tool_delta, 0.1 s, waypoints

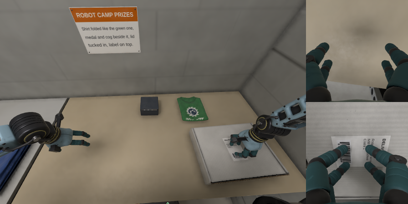R 417 587 214, 0 100 1, -9 -1 100, 30, tips 19 -23 131, 19 23 131, -19 23 131, -19 -22 131. L -350 512 209, -4 98 21, 98 0 21, 99, tips 19 58 131, 19 -57 132, -19 -58 131, -19 58 131. Base. Head -3 49. Camera 678, 0 75 66, 100 0 0

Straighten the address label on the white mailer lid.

R500507506498501500489t500506500i500495500m500494500r500504500 L499499500500499500501t500500500i500499499m500501500r500500500 B500500500 E497500
